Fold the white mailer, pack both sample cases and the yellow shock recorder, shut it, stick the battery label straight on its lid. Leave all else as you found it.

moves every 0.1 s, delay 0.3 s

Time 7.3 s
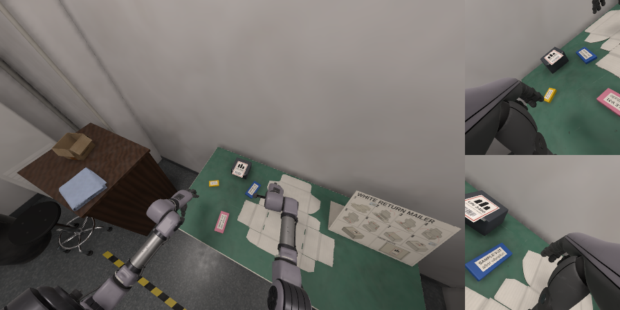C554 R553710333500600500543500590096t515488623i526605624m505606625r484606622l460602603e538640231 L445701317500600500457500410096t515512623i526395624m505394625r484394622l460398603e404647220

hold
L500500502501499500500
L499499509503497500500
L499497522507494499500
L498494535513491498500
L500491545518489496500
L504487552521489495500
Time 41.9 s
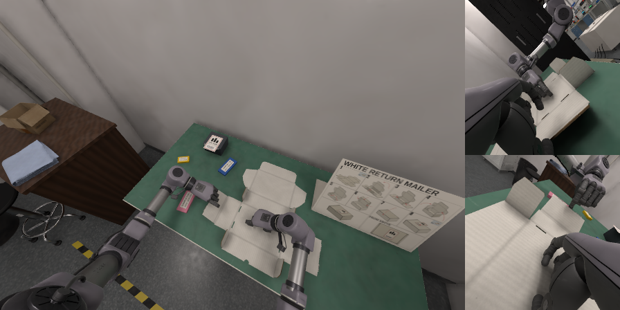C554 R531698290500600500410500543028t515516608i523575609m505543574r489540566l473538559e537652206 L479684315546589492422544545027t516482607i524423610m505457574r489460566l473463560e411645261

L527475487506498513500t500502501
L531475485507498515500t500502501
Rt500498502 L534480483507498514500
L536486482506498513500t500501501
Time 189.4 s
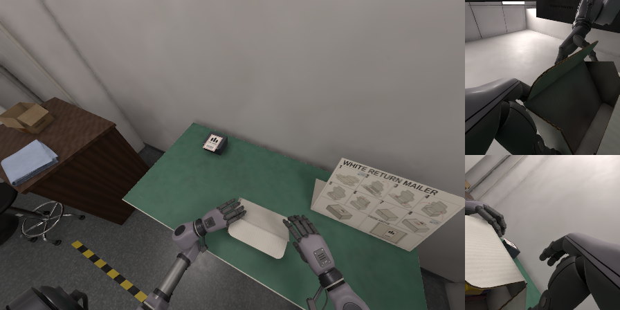C554 R554651275482578560467437570083t515498624i525596626m505596625r485596622l462594607e558648155 L505664297574538556449586509070t515495625i524409625m505409625r486414621l464417611e429650204

R483489501481499505500 Lt500503500l499494498
R478491503481499505500 Ll499494498
R476493505482498505500 L499500500l499494498
R476494504482498505500 Li500501500
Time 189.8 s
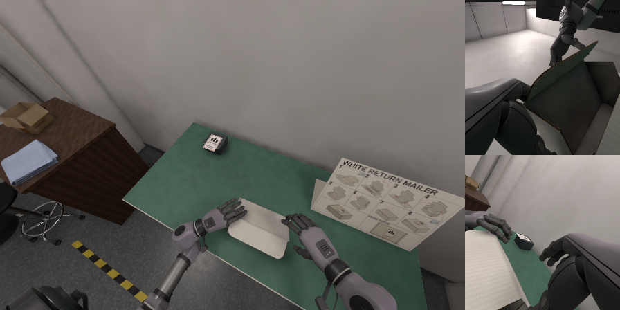C554 R551646274475589537468456584080t515500624i525595626m505595625r485595622l462594607e570647163 L505664297574538556449586509083t515502625i525402625m505405625r485404622l463412609e429650204

R480500504481498505500 Li500502500
R485507504482498504500
R490514505482498504500 Li500502500
R494519505482498504500 Li500502500
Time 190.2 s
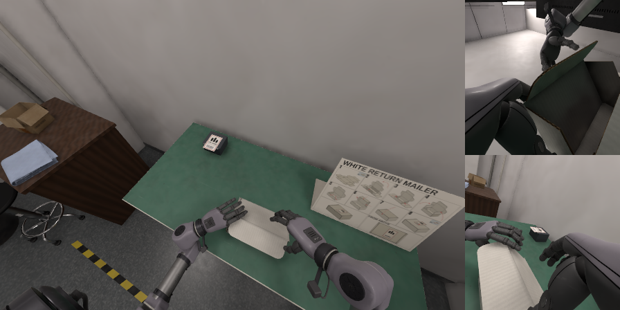C554 R541643275468594512469477592081t515499624i525595626m505595625r485595622l462594607e561652183 L505664297574538556449586509084t515502624i525402625m505405625r485404621l462406607e429650204

R496521505482498504500
R496520504484498504500i500499500m500499500r500499500l500499501 L500499500500501500500
R497516503493499500500 L498494502499502502500
R498512501504500496500 L497489504498504505500
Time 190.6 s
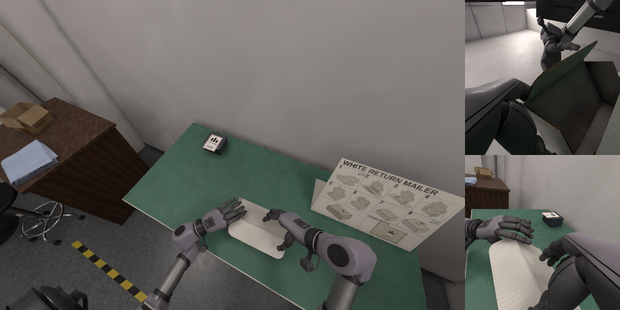C554 R537650276462592486467501594081t515499624i525595626m505595625r485595622l462594607e553653197 L505664297574538556449586509083t515502624i525404625m505405625r485404621l462405607e429650204

R498509499513500494500 L496486506497505507500
R499508498516500493500 L497484507497505507500
R500505498514500494500t499502500 L500484508496506508500
R500504498511500495500 L505484509496508510500
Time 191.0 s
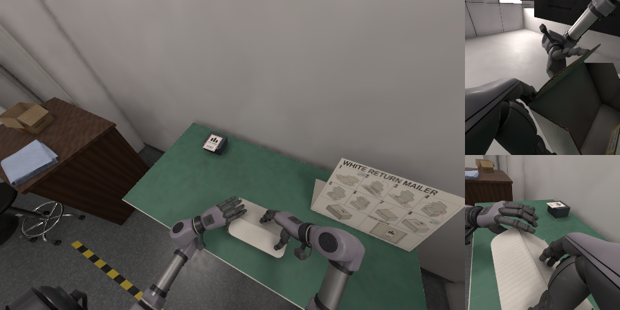C554 R536656277463591481466506594081t516498624i525594626m505595625r485595622l463592608e549653200 L505661298574543552446583509083t515502624i525404625m505405625r485404621l462405607e426651206

R500503500507500497500 L510484512495509512500
L514485513494509513500
L516485513493510514500
R500500500t499502500 L516486513493510514500
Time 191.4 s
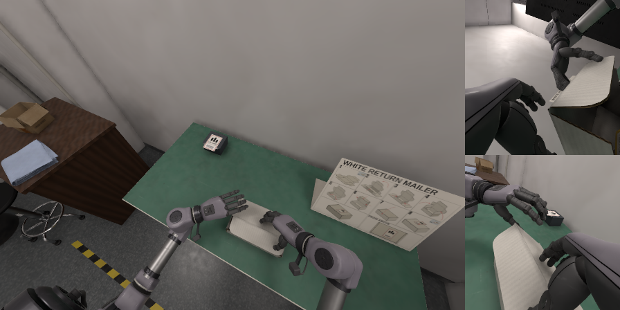C554 R536658276471596498466492594080t515499624i525594626m505595625r485595622l463592608e546655190 L505655302572555542436576511083t515502624i525404625m505405625r485404621l462405607e418652216

L516489513493510514500
L519493512493510514500
L523503511493510514500
L527513510493510514500
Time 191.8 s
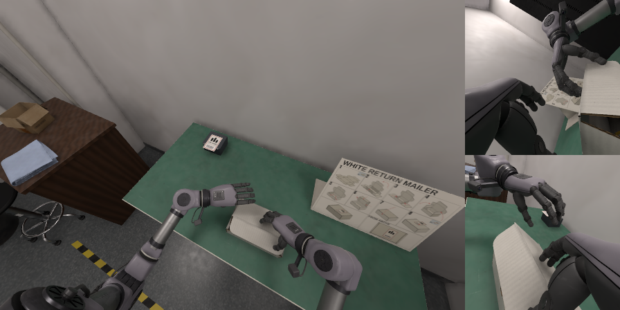C554 R536658277472596499466491594080t515499624i525594626m505595625r485595622l463592608e545655189 L512650306564573526423562514083t515502624i525404625m505405625r485404621l462405607e419653236

Rt499502501 L529518508493510514500
L530520508493511515500
L530520508493510515500
L530521508494510514500
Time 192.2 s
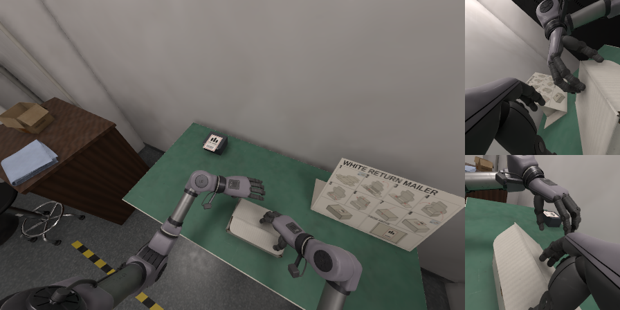C554 R536658276472596499466491594080t515499624i525594626m505595625r485595622l463592608e545655189 L521653310550586510414547520083t515502624i525404625m505405625r485404621l462405607e434652253

L527525505495508512500
L524531502496506509500
Rt500502500i500499500m500499500 L516537497498503505500
Rt500507500i500497500m500498500 L509541493
